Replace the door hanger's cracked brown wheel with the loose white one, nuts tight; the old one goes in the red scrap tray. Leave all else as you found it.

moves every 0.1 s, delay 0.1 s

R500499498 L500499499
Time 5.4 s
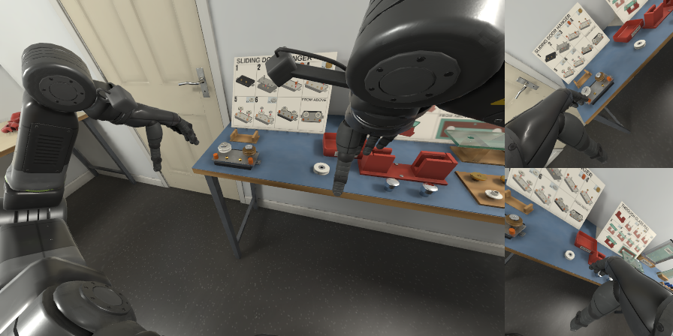C541 R536549308500600500551500586096t515488623i521606624m504606625r487607622l472604602e593523255 L448555337500600499448500414096t515512623i521394624m504394625r487393622l472396602e383561297

R500496498 L500496498
R500491498e498487495 L500490497e500494499
R500483497501500500500e497476491 L500483497501500500500e499486497
R500476496e497468488 L500476497e498479495
R500474497e496468489 L500475497e496473494
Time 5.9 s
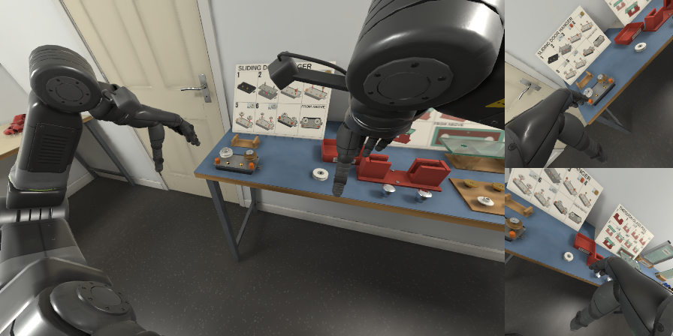C540 R537549309501600501551499586096t515488623i521606624m504606625r487607622l472604602e594523255 L449556339500600500448500415096t515512623i521394624m504394625r487393622l472396602e385563299

R500469499e494465489 L500469499e495465493
R500470499e494467490 L501469499e494464493
R501474499e495470491 L501472499e495469493
R501477499e496473492 L501476499e496472494
R501479500e496476494 L501478500e496476494
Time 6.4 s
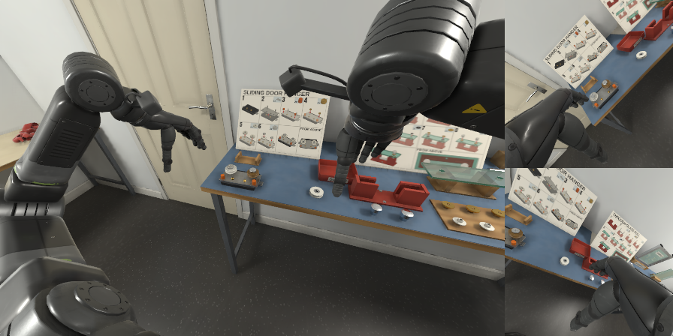C537 R541550316501600500552499586096t515488623i521606624m504606625r487607622l472604602e596521256 L454557346500600500448500415096t515512623i521394624m504394625r487393622l472396602e387561303

R501478500e496476494 L501477500e496474494
R501477499e496476495 L501478500e496474495
R501479499e496476495 L501478499e497475495
R501480499e497477496 L502479499e497477496
R502479500e497475496 L502477500e497474495
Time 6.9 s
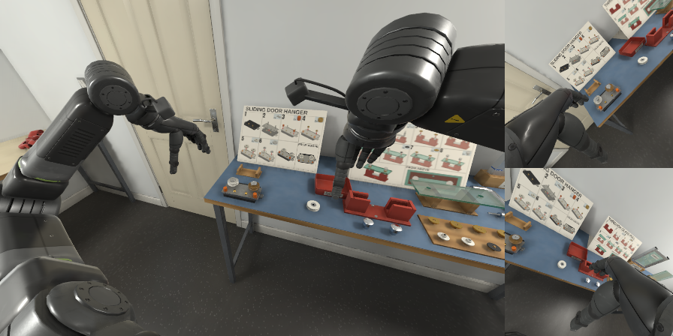C535 R544552321501600500552499586096t515488623i521606624m504606625r487607622l472604602e597521257 L457558351500600500448500415096t515512623i521394624m504394625r487393622l472396602e387558305

R502478500e497475496 L501478500e497473496
R501481500e497476497 L501480500e499479498
R501487499e498481498 L502487500e501489501
R501494500e499489499 L502493500500500500500e502497502
hold
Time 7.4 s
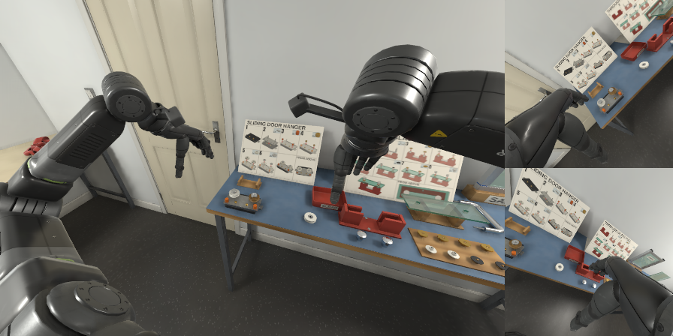C533 R547555324501600501552499586096t515488623i521606624m504606625r487607622l472604602e598521258 L459562355500600500448500415096t515512623i521394624m504394625r487393622l472396602e388558306

hold
hold
R501497498500500500500
R501498498
B505504505
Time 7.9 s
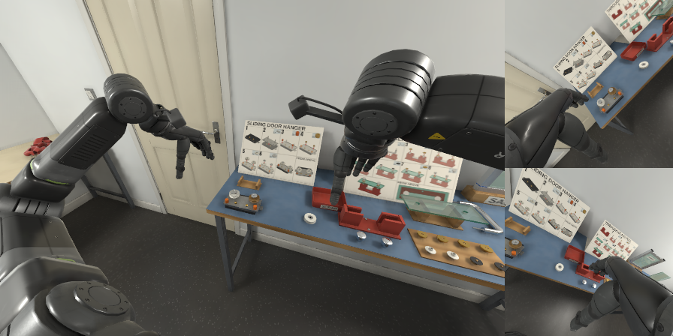C533 R547555325501600500552500586096t515488623i521606624m504606625r487607622l472604602e598521258 L459562355500600500448500415096t515512623i521394624m504394625r487393622l472396602e389558306

B515512515
B526522526
B536531536
B542537542
B545539545
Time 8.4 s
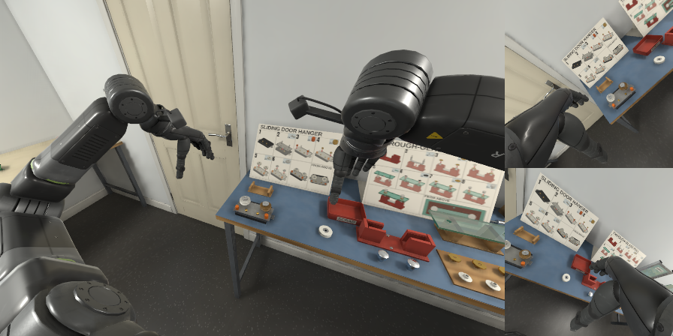C533 R547555326500600501552499586096t515488623i521606624m504606625r487607622l472604602e598521255 L459562356500600500448500415096t515512623i521394624m504394625r487393622l472396602e390558307

B542536542
B536532537
B527524528
B516513516
hold
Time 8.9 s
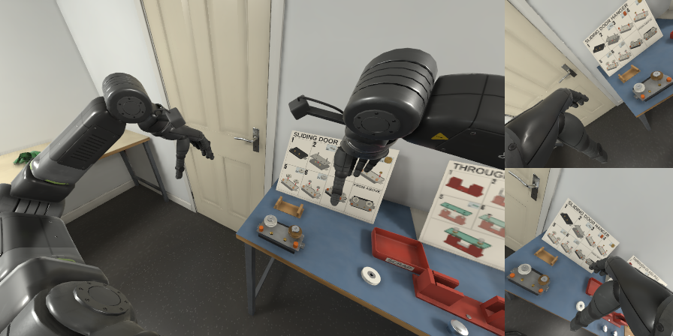C534 R547555323501600500552500586096t515488623i521606624m504606625r487607622l472604602e599520254 L459562354501600499448500415096t515512623i521394624m504394625r487393622l472396602e390558304

hold
hold
hold
hold
hold
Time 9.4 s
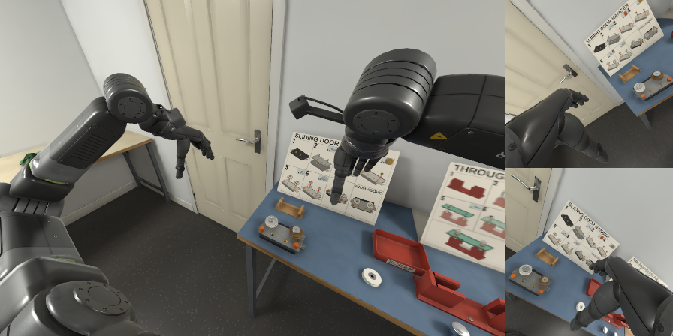C533 R547555325500600501552499586096t515488623i521606624m504606625r487607622l472604602e598521259 L459562355500600500448500415096t515512623i521394624m504394625r487393622l472396602e388558307

hold
hold
hold
hold
hold
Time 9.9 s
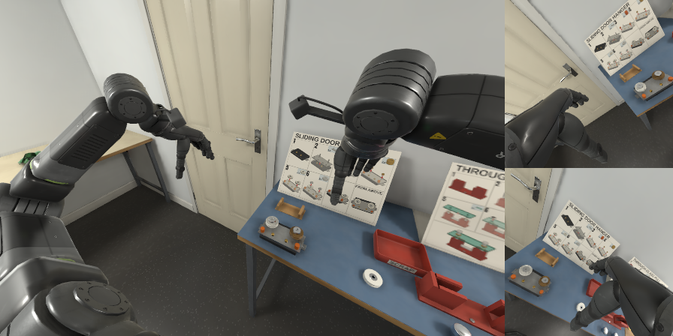C533 R547555325500600500552499586096t515488623i521606624m504606625r487607622l472604602e598521258 L459562355500600500448500415096t515512623i521394624m504394625r487393622l472396602e388558306

Li499500500m500505500r500501500
Li497500500m500529496r500518501l500505503
Li495500500m501554477r501547490l503533506
Li495500500m502554460r502563461l507560489
Lm502533455r502546449l507559460
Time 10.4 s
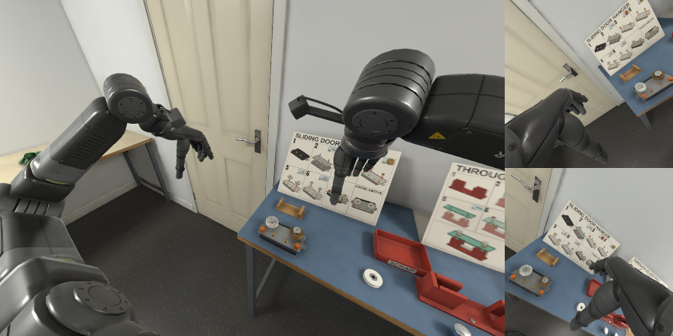C533 R547555325501600500552499586096t515488623i521606624m504606625r487607622l472604602e598521258 L459562355500600500448500415077t515512623i517395624m505445605r488440611l476429608e389558306

Lm501511470r501520456l502532454
Lm500501488l501506468
Lm500501496r501501493l500499489
Lr501500498l501500498
Lr501500499l501500498
Lr500500499
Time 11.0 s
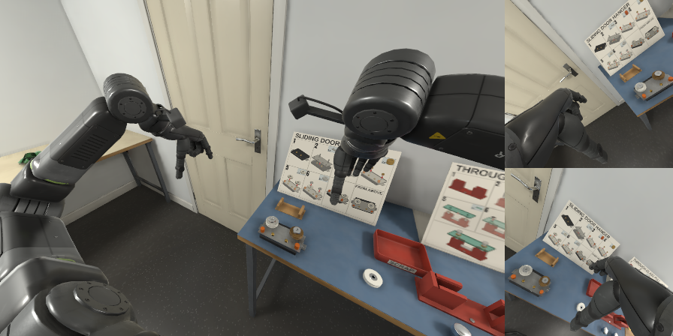C533 R547555325501600500552499586096t515488623i521606624m504606625r487607622l472604602e598521258 L459562355500600500448500415072t515512623i515395624m506457575r490460567l478461562e389558306

Ri501500500r500494501l500499500
Ri502500500m501500500r500467498l502482507
Rm502500500r502438474l505451500
Ri502500500m502500500r502443453l507437475
Rr503467451l505454453
Rr502492471l503482460
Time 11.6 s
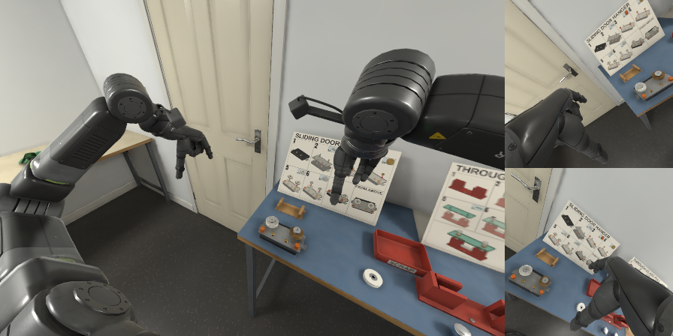C533 R547555325501600500552499586096t515488623i523605624m506606625r488547599l475557603e598521258 L459562355500600500448500415071t515512623i515395624m506457575r490460566l479461560e389558306

Rl500499479
Rl501500496
Rr500501496l501501496
hold
Rl500501498
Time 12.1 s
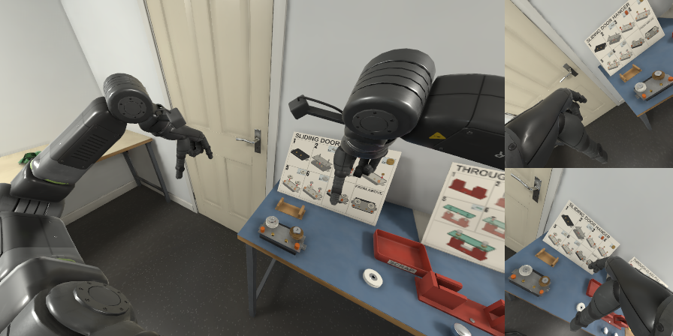C533 R547555325501600500552499586096t515488623i524605624m506606625r490540570l479538562e598521258 L459562355500600500448500415071t515512623i515395624m506457575r490460566l479461560e389558306

hold
R502500498t500503501i500494501m500497500r500500499 L502499499t500497501i500508502
R507505495500501500500t500508501i500489501m500492500 L509501497t500492502i500514502
R514511492500502500500t500512501i500486501m500488500 L517503495t500489501i500516497
R522519487500503500500t500512501i500488500m500488500 L526506492t500488501i500512494e492444482
R529524482500503500500t500512500i500490500m500488500 L535508490t500490498i500510487e501436486
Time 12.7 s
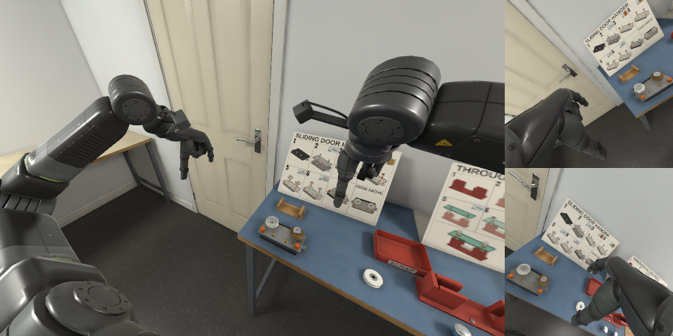C533 R549558323501600500553499585087t515495624i524595626m506599625r490540566l479539560e601522256 L462563354500600500448500415057t515505625i515408625m506457575r490460566l479461560e387552304

R532527480500503500500t500510500i500496500m500489500 L540509489t500491493i501511485
R532528481500503500500t500504500i500496500m500495500 L540510489t500489487i501511489
R531528483500503500500i500499500m501500500 L539511490t500489484i501510494
R530527482t500512499i499492499m500495499r500500499l500500499 L538511490t500490488i500502499
R530527482500502500500t500501500i500499500m500498500r499500500l500499500 L538512491t501489493i500504500
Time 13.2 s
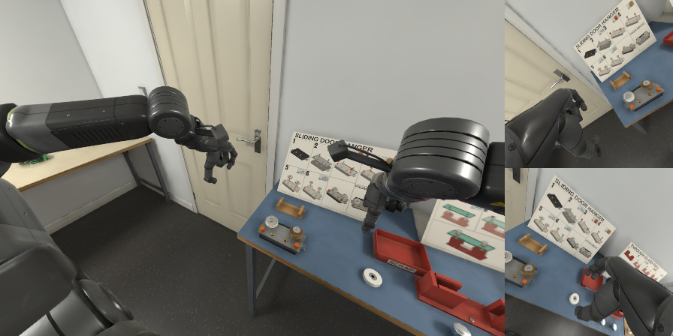C533 R564571314501600501557499582064t515507625i524585626m506586625r490540566l479539560e614530246 L480568349499600500448499415031t516487613i516426608m506457575r490460566l479461560e393521302

R531528481500503500500t500509500i500496500m500494500r500500499l500500499 L538514491500501499500t500494499i501507498m500500499r500500499l500500499
R531527481500503501500t500496500i500503500m500501500r500500501l500500501 L537517493500504499500t500499499i500502500m500499500r500499500
R531527481499503500500i500502500m500501500 L537519495500507499500t501498500
R531527481499503500500 L535521497500512499500t500499499i500501500
R531527482500503500500 L533522499500517499500t501488496i502512495m500500498r500500498l500500498
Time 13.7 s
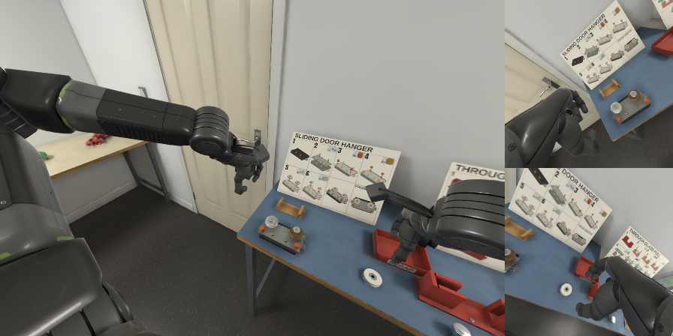C533 R580586305500600500561500579057t515511624i523583625m506583625r490540566l478539560e624540232 L499576346500600499444499417021t516479607i517430607m506456574r490459566l479461559e411507309

R530528481500503500500 L531524501500520499500t500499500i500499500m500501500r500501500l500500501
R529527481500503500500 L530525502501520499500i499496501l500500501
R528524483500503500500 L529525502501520499500m500500501r500500501
R525522485500502500500 L530525502500520500500
R519517488500502500500 L530525503500520500500
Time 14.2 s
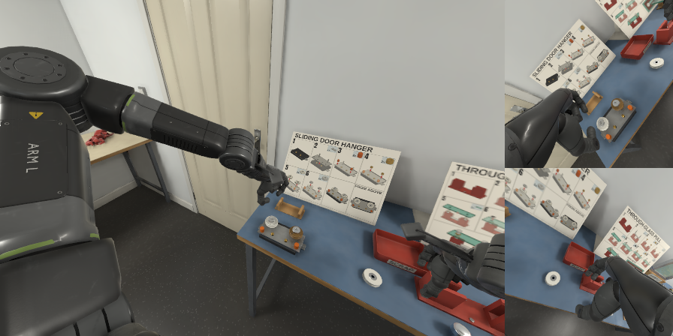C533 R595600296500600500565500576059t515510624i523584625m506584625r490540567l478539560e630549216 L515589346500600500420500440017t517476606i517430607m506457574r490460566l479461560e425509320

R514512491500503500500 L530526503500520499500
R507506495 L528526503500519499500
L527527503501520499500
L525528503501520499500
L522531502500520499500
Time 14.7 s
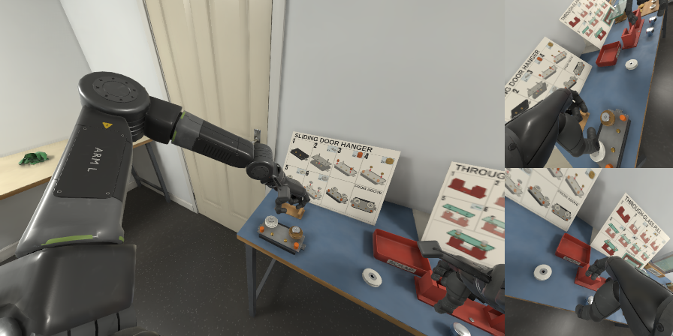C533 R602606292500600500568500574059t515510624i523584625m506584625r490540567l478539560e631552209 L530603348499600500404499471018t517477607i517429607m506456574r490460566l478461560e439518331

L514531502500519499500e513536515
L507530501500520499500e518518508
L502524499500520500500e522504503
L500517499500519500500e521499501
L499509499500512499500e512499500
